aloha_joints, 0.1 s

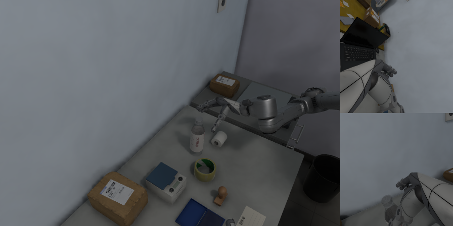R joints -20 51 0 135 -9 -72 129, 485 -520 202, 78 9 -62, 18 -98 9, 104, tips 9 -10 133, 25 112 135, 7 113 135, -11 113 131. L joints 39 30 -11 109 -129 57 -71, 665 24 404, 25 -97 2, -89 -22 40, 104, tips 9 10 133, 25 -112 135, 7 -113 135, -11 -113 131. Torso joints 688. Camera 752 195 877, -12 -75 -65, -99 16 -1
[0.684, 0.521, -0.190, 1.897, -2.248, 0.990, -1.231, 1.00, 0.009, 0.010, 0.133, 0.025, -0.112, 0.135, 0.007, -0.113, 0.135, -0.011, -0.113, 0.131, -0.342, 0.896, -0.006, 2.351, -0.151, -1.254, 2.247, 1.00, 0.009, -0.010, 0.133, 0.025, 0.112, 0.135, 0.007, 0.113, 0.135, -0.011, 0.113, 0.131, 0.688]

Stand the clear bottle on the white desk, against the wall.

[0.682, 0.521, -0.191, 1.896, -2.249, 0.987, -1.233, 1.00, 0.009, 0.010, 0.133, 0.025, -0.112, 0.135, 0.007, -0.113, 0.135, -0.011, -0.113, 0.131, -0.430, 0.927, -0.052, 2.337, -0.127, -1.232, 2.307, 1.00, 0.009, -0.010, 0.133, 0.025, 0.112, 0.135, 0.007, 0.113, 0.135, -0.011, 0.113, 0.131, 0.689]
